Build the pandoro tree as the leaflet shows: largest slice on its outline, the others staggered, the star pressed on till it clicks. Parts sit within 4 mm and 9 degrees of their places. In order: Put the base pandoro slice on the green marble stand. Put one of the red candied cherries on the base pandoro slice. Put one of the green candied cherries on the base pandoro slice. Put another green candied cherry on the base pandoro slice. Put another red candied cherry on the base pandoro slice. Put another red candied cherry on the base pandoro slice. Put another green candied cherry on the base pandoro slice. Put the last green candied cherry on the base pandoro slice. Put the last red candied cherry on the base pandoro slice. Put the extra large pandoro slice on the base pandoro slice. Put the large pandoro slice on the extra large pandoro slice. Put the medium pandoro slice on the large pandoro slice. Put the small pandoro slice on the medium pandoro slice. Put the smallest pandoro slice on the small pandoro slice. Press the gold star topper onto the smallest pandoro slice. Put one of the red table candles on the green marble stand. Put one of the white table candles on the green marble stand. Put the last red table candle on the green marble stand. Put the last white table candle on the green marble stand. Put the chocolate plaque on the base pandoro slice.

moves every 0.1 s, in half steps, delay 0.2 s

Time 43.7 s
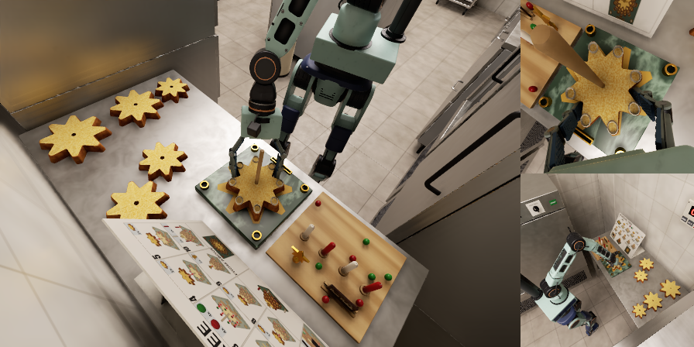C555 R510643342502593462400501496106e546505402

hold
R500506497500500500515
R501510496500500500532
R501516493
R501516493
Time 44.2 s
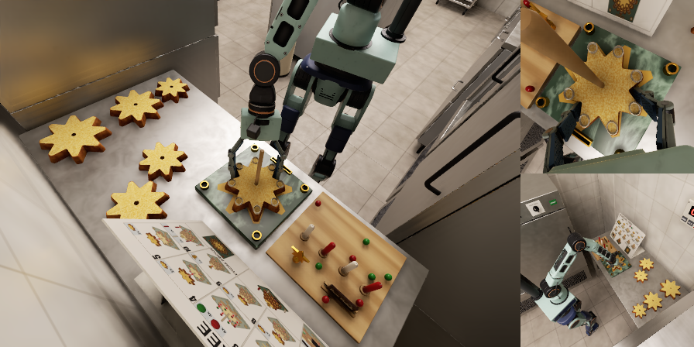C555 R510645341502593463400501496119e544507401

R501510496
hold
hold
R499484504
R499464507500500500490
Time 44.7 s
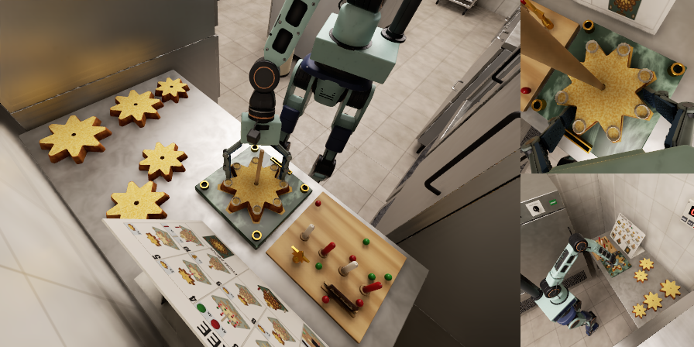C555 R510647340502593462400501496138e543509400

R500446508
R505444507501498499467
R510452507504498498500
R524466509506500500460
R547480511510498501460
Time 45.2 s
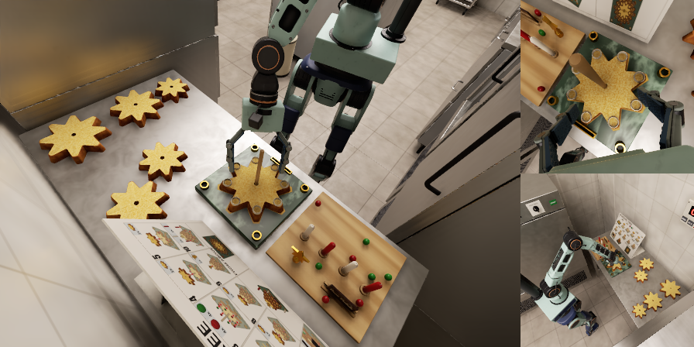C555 R511634342502593463400501496111e551500404

R564490510516498501460
R580498492521498501460e588498467
R591500472524496503461e600514453
R590500452527494503500e598528449
R585500443526496502500e590540447
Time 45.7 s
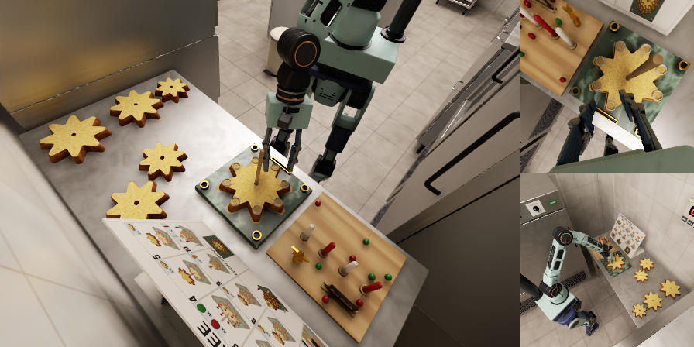C555 R529631342502597478400500493039e570498399

R580504440524496503500
R575506442521496503500
R562516451516498501500
R544524464508498500500
R523526481
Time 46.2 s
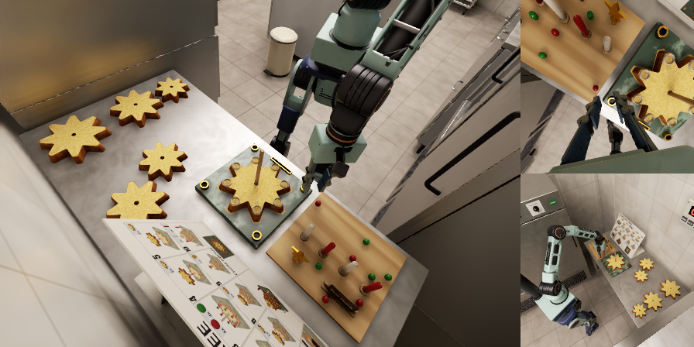C555 R550633327500600499401500490029e589510386

R511522491
hold
R500504500
hold
R500500500
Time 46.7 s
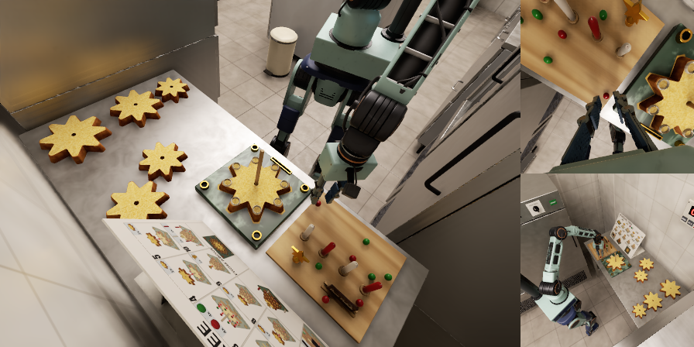C555 R553637324500600500401500489029e590514384

hold
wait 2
R503512500
R504524501
R504528501
R503526500
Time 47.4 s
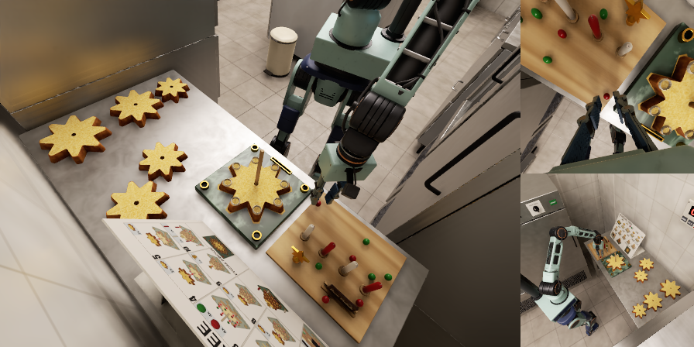C555 R554640324500600500401500489029e590515383

R503522500
R501516501
R500506500
R500502500
R500500500500500500485
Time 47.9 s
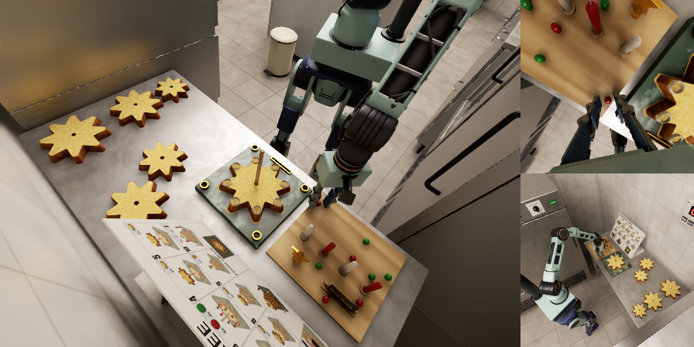C555 R554645324500600500401500489029e589518381

hold
hold
hold
hold
hold
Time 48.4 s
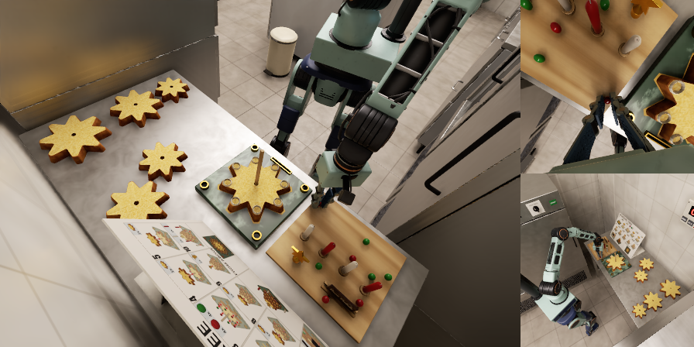C555 R554645324500600500401500489015e589518381

R500480500e509494505
R497460503
R486440512
R473434521
R459446533
R452466540
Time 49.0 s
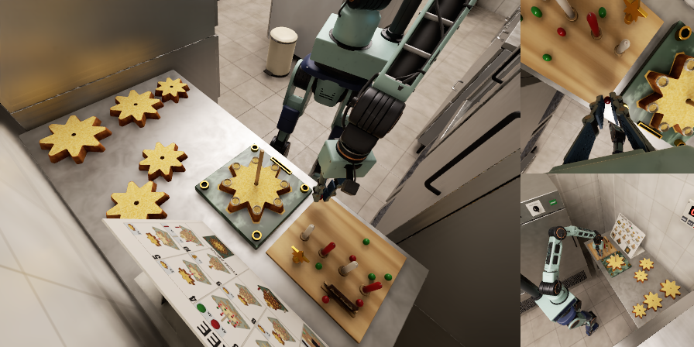C555 R551633326500600499401500489015e589511386

R458484534
R466494525
R467500524
R463500526
R443500535e476498502
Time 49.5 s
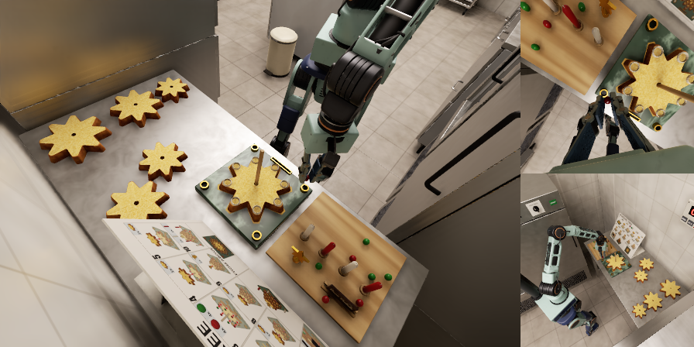C555 R540629335500600500401500489015e584505390

R421502541
R404502539
R394502530
R395500517
R398502510
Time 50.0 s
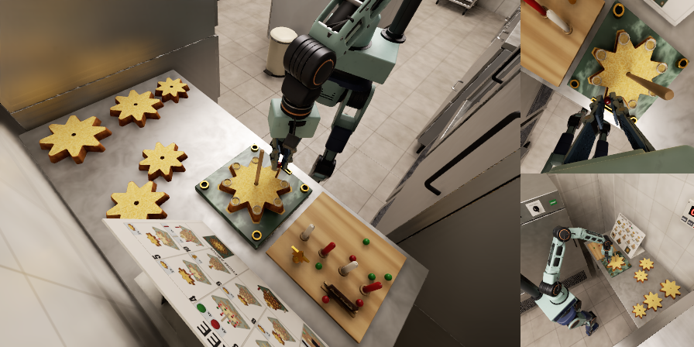C555 R518629344500600500401500489015e571506391

R413504506e451530488
R431508504
R458512502
R480516501
R492512500
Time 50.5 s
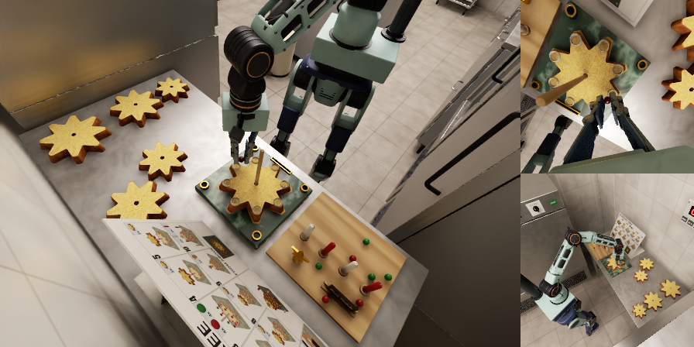C555 R497631346501600500401501489015e558514389

hold
hold
hold
hold
R499506499
R497514497
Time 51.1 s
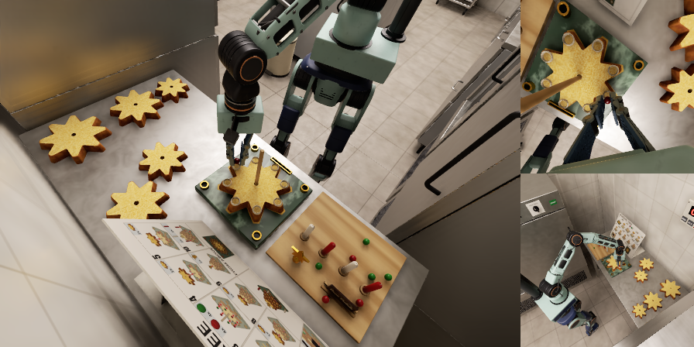C555 R496632346500600500401500489015e557515388

R497518497
R499514499
R500506500
R500502500
hold
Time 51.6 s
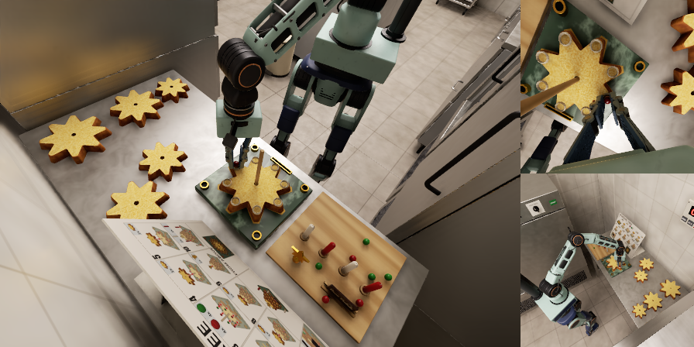C555 R496635346500600500401500489015e556517387

hold
R500500500500500500508
hold
hold
hold
hold
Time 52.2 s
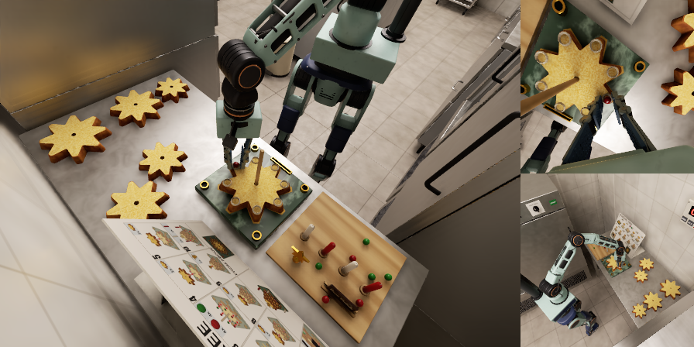C555 R496635346500600500401500489023e556517387

hold
R500488500
R500474500
R500464500
R500462500
R500470500
R500480500
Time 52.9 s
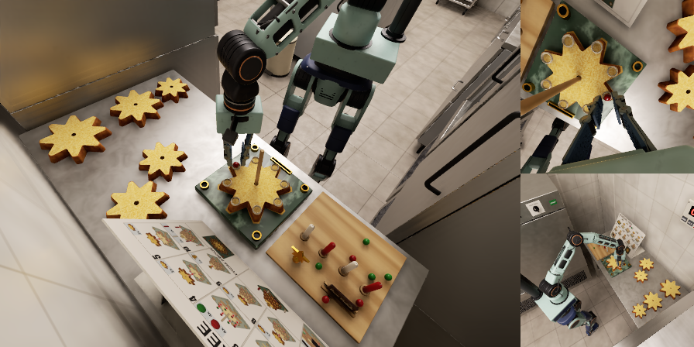C555 R496630346500600500401500489023e557513389

R500492500
hold
hold
hold
B505496500
B513490500
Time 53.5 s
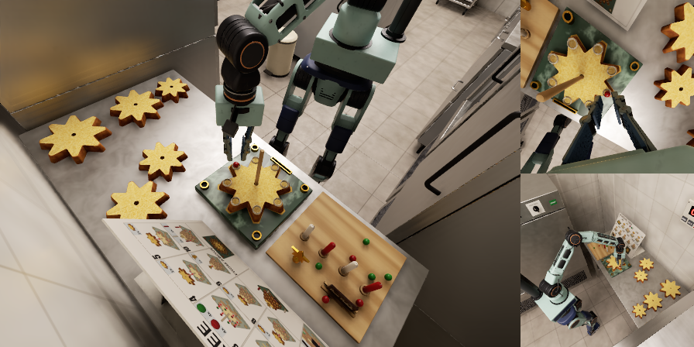C555 R495626346500600500401500489023e557512390

R499502499 B522483500
B530477500
B536471500
B540468500
B542467500
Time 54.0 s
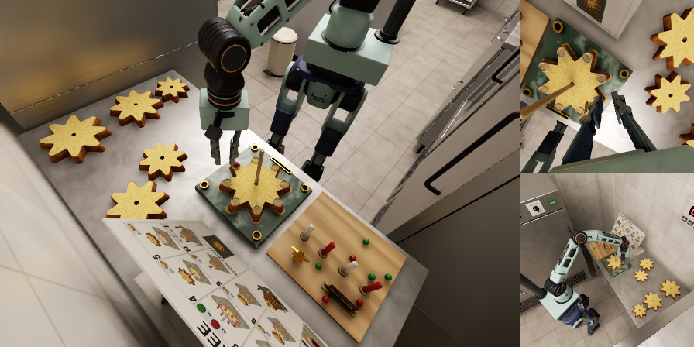C555 R484626339500600500401500489023e543512382

B543467500
B541469500
B536472500
B530476500
B523482500
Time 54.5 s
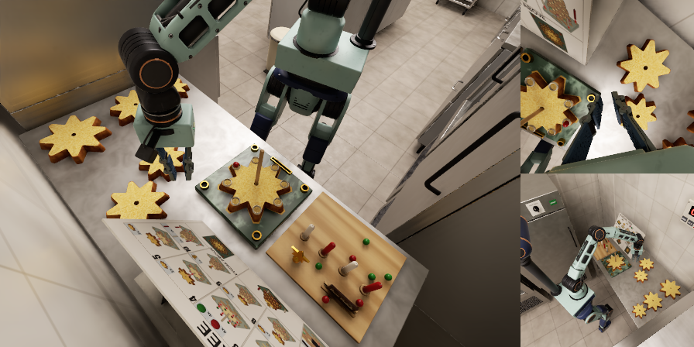C555 R458626326500600500401500489023e518512369

B514489500
B506495500
hold
hold
hold
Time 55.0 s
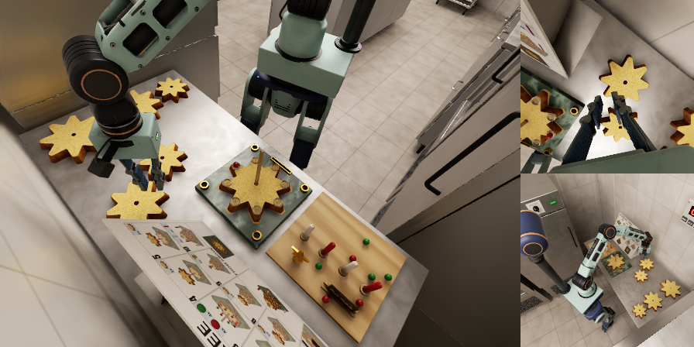C555 R448626320500600500401500489023e510512365

hold
R517500494
R538498486500502500504
R564498475500506500500
R584498468500510500506
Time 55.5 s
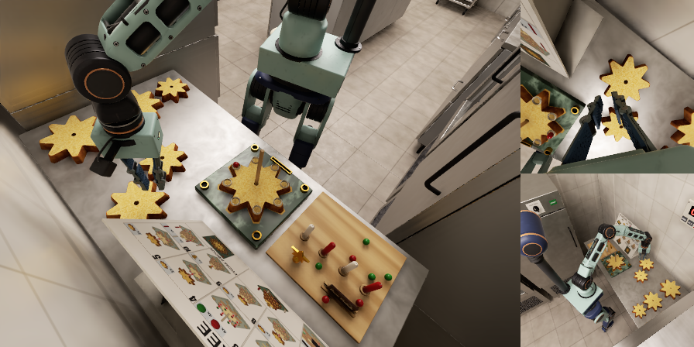C555 R450626320500600500401500489023e511512365

R598498462500518500500
R602496460500524500500e570494491
R602496460500526500500e570498491
R602498463501528499500e566500493
R603498462501530499500e565502495
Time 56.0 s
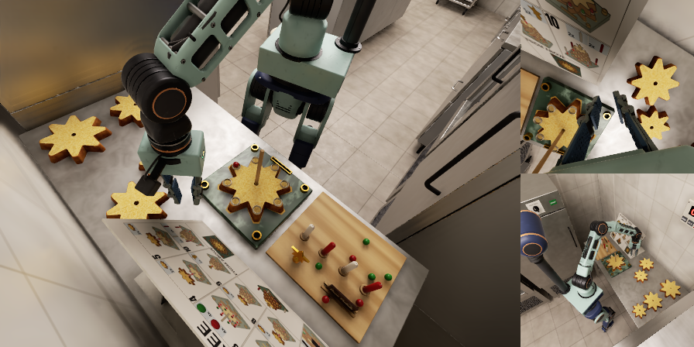C555 R475625311500600500400500505029e530508363

R600498462500528500500e562504497
R603498459499528499500e562508497
R602496460499530499500
R602496460501530499500
R600498462501528499500
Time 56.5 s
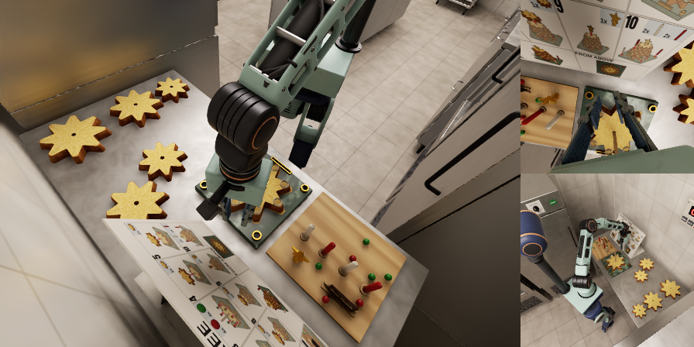C555 R500624301500600500404500529029e544509363

R600498462500528500500
R600496462499528499500
R599496463499524499500e552526499
R592500465500518500500
R577502470500512500500
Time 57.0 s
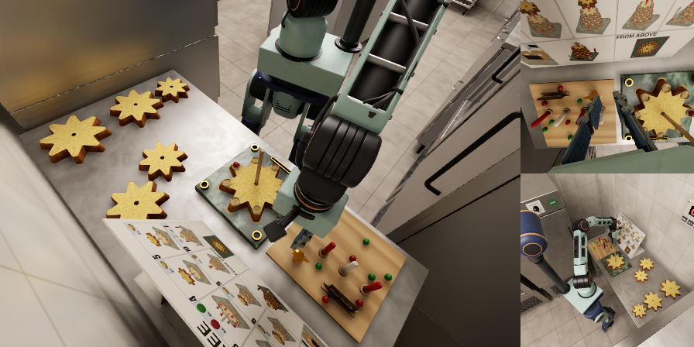C555 R531623290500600500417500556029e562515362

R560506476
R538512486499502499500
R520516494
hold
R501504499
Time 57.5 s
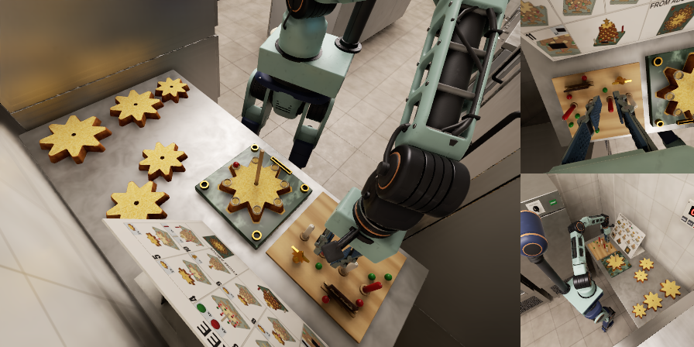C555 R547625283499600500422499563029e568521361

hold
hold
hold
R503510503
R506524505
R506538505
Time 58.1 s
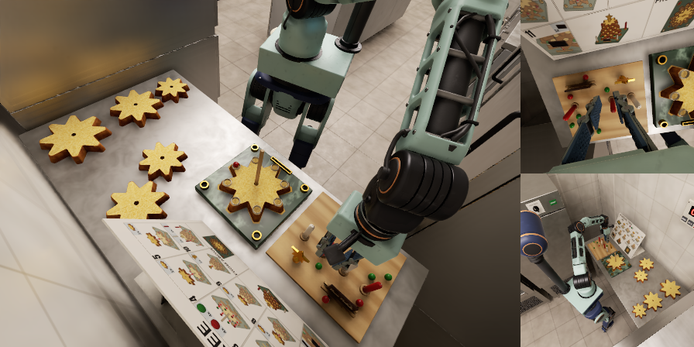C555 R548627283500600500422500563029e568521361

R503546503
R500550500
R500552500
R500542500
R500532500
